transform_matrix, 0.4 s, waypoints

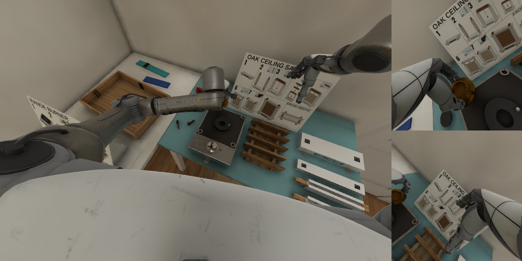R 541 -279 316, 0 0 -100, 100 0 0, 104, tips 9 -10 133, 25 112 135, 7 113 135, -11 113 131. L 593 -36 137, 1 -1 -100, -95 31 -1, 51, tips 13 -17 134, 26 -84 135, 7 -84 135, -11 -46 60. Base. Head 10 62. Camera 119 10 665, 46 8 -88, 18 -98 0
right matrix: -0.001 1.000 0.000 0.541 1.000 0.001 0.002 -0.279 0.002 0.000 -1.000 0.316; gripper: 0.104; thumb: 0.009 -0.010 0.133; index: 0.025 0.112 0.135; middle: 0.007 0.113 0.135; ring: -0.011 0.113 0.131
left matrix: -0.305 -0.952 0.007 0.593 -0.952 0.305 -0.012 -0.036 0.009 -0.010 -1.000 0.137; gripper: 0.051; thumb: 0.013 -0.017 0.134; index: 0.026 -0.084 0.135; middle: 0.007 -0.084 0.135; ring: -0.011 -0.046 0.060
base: 0.000 0.000 0.000
head: 0.176 1.082

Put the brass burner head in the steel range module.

right matrix: -0.001 1.000 0.000 0.541 1.000 0.001 0.000 -0.279 0.000 0.000 -1.000 0.316
left matrix: 0.180 -0.984 0.000 0.524 -0.984 -0.180 -0.002 -0.056 0.002 0.001 -1.000 0.136; gripper: 0.036; thumb: 0.014 -0.039 0.130; index: 0.024 -0.071 0.133; middle: 0.007 -0.075 0.133; ring: -0.011 -0.046 0.061
head: 0.178 1.081
